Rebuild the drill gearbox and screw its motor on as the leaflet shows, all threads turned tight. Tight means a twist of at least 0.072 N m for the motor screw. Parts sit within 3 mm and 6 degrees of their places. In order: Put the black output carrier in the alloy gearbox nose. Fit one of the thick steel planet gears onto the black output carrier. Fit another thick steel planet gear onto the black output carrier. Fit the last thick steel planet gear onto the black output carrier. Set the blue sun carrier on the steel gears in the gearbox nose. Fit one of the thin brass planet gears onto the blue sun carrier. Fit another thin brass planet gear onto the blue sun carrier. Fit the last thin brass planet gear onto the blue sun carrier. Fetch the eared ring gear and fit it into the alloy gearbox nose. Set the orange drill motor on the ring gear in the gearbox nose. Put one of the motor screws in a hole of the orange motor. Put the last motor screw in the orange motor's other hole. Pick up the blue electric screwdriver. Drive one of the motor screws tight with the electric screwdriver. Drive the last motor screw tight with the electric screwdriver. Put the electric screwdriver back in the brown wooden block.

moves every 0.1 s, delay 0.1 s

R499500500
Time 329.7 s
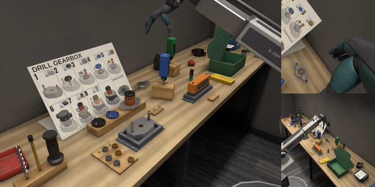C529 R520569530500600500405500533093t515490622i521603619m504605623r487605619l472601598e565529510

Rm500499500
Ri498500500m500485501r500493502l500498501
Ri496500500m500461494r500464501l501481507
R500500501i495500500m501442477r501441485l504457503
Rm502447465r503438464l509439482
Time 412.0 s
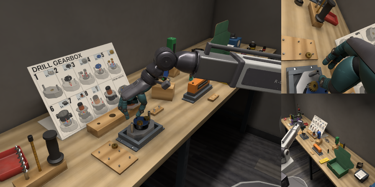C529 R488616421499600502402500479025t515528621i524568623m506568623r491531578l482532570e539570430

R475507484499483500500t500499501
R476511484499483500500m500500499r501500500
R479517486499483500500
R483523489499483500500
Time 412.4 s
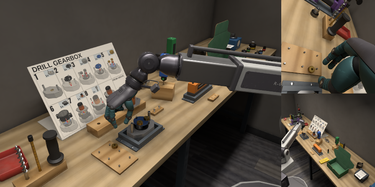C529 R478621414500600501411500454026t515527622i524568623m506568623r491531579l482532570e526574430

R488525493500484500500
R493525496500486500500
R497521499499489500500
R498516500499493500500
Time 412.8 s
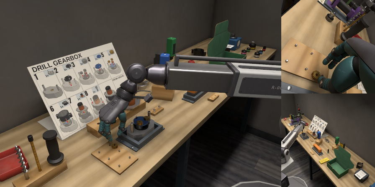C529 R475631411500600501422500438026t515527622i524568623m506568623r492531579l482532570e520580431

R499510501
R500504501500499499500
hold
R500499501500500500500
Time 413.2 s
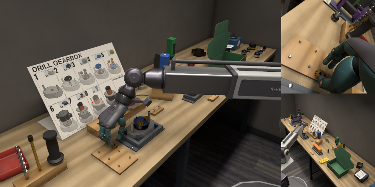C529 R474634411500600501425501434026t515527622i524568623m506568623r492531579l482532570e517585432

hold
R500504501
R500510502t500501499i500502500
R500513502t500505499i500498500m500497500
R500511502t500505500i500497500m500496500
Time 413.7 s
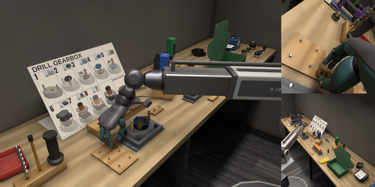C529 R474636411500600501425501434026t515527622i524569623m506568623r492531579l482532570e518586432

R501507501
Rt500503500i500497500m500496500
R500500501t500504500i500497500m500496500
Rt500504500i500497500m500496500
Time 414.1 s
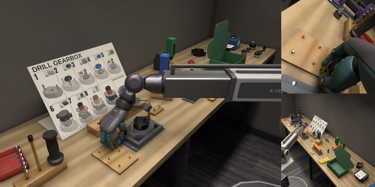C529 R475640411500600501425501434018t515532622i524566623m506564623r492531579l482532570e518589432

Rt500501500i500497500m500496500
Rt500499500i500496500m500501500
hold
Ri500496499
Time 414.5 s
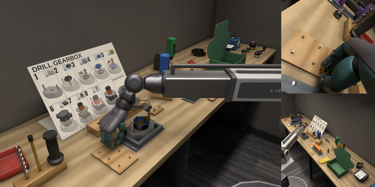C529 R475640412500600501425501434015t515532622i524562623m506562623r492531579l482532570e518589432

Rt500506498i500499500m500497499r500500499
Rt501511497i499498500m500494499r500499496l501500498
Rt501508498i499499500m500495499l501499496
Ri499497499r500499496
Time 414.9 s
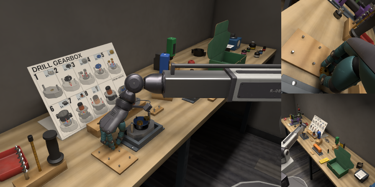C529 R475640412500600501425501434013t515534622i524562623m506562623r492531578l482532570e518589432

Rt501507497i499496499m500495498r500499496l501499496
Rt501509497i499495499r500499496l501499496
Rr500499496
Rt500509497r500499496l501500496
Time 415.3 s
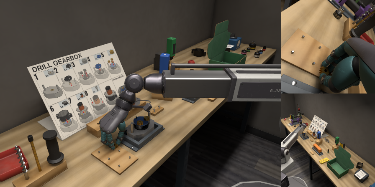C529 R475640412500600501425501434012t516534622i523562623m506561623r492530573l483531564e518589432

Rr500499496l501500496
hold
Rr500499496l501500497
hold
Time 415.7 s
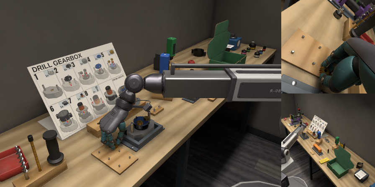C529 R475640412500600501425501434012t515534622i523561623m506561623r492528568l484530559e518589432

R500498501r500500496
R500495501
R500488503499501500500
R501479507499503500500
R502474517500505500500m499495498r499500497l500501500
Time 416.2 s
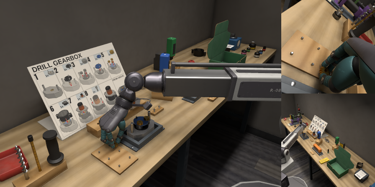C529 R474637412500600500424500435012t515534622i523561623m506561623r492528566l484531557e518587433

R504474528500507501500
R509477536500509501500
R516480540500509501500
R524483534500508501500
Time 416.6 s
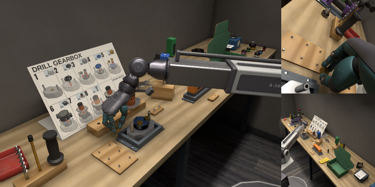C529 R477625424499600500417499444012t515534622i523561623m506561623r492528564l483531556e525577443

R529486523500507501500t501510497i500495499m500494498
R529489515500507500500t501512496i499494499m500493497
R527493510500506500500
R520498507500504500500t501511496i499495499
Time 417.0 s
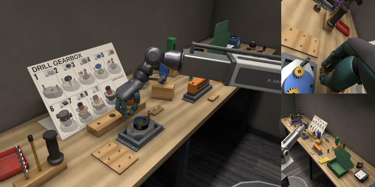C529 R488620433498600500412498453012t515534622i524561623m506560623r492528564l483531556e536574447

R513503505t501510497i500496499m500495498
R506505503t501509497i500497499m500496498
R502503502
R500500501
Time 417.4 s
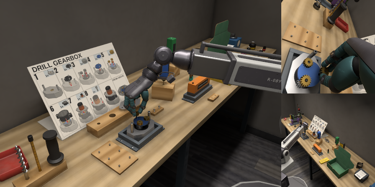C529 R494621435497600500410498456012t515534622i524561623m506560623r492528564l483531556e543574447

hold
hold
R500501501499500499500
R499503501499500498500
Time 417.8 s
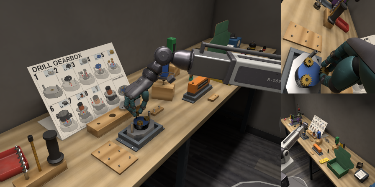C529 R495621435498600500410498456012t515534622i524561623m506560622r492528564l483531556e543574447

R499504501499500498500
R499505501
R500506501
R500506501
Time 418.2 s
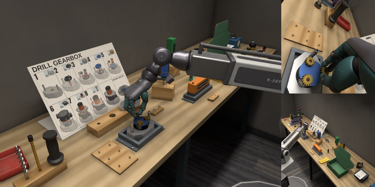C529 R494623435500600499410499456012t515534622i524561623m506560622r492528564l483531556e542576448

R500506501
R500505501
hold
R500500501t501510497i499496499m500494498
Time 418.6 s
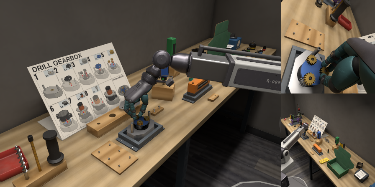C529 R495625435500600499410499456012t515534622i524561623m506561622r492528564l483531556e542577448

Ri499495499
hold
hold
hold
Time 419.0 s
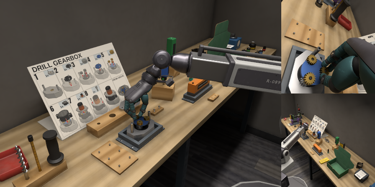C529 R495625435500600499410499456012t515534622i524561623m506560623r492528564l483531556e542577448

hold
Rt500507497i499497499m500496498
R499500501t500502500i500499500m500499500r500500499l500500501
Rt500499500i500501500m500501500r500501500l501500500
Rr500500499l501500500
